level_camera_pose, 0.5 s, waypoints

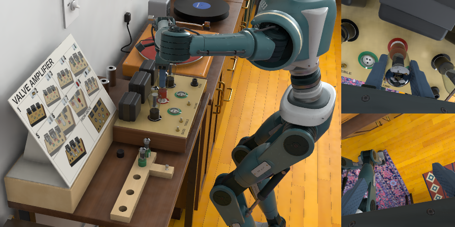R 412 776 2104, 0 100 0, 41 0 91, 110. L 12 935 1620, 0 100 0, 11 0 99, 36. Base. Camera 1848, 2 55 83, 100 -4 0
R603694776500600500541500591110 L503734655500600500511500599036 B500500500

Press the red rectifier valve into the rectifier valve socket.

L503737655500600500511500599000
